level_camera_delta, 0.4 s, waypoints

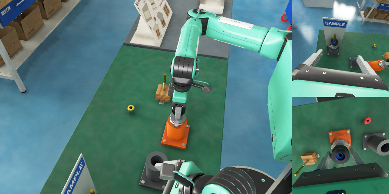R 114 762 649, 0 100 0, -21 0 -98, 61. L -1 582 251, -65 68 33, 43 -3 90, 110. Base. Camera 943, -1 73 68, 100 2 0

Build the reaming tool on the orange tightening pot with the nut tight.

R500500501500397501500 L500500500500500500500 B501500501
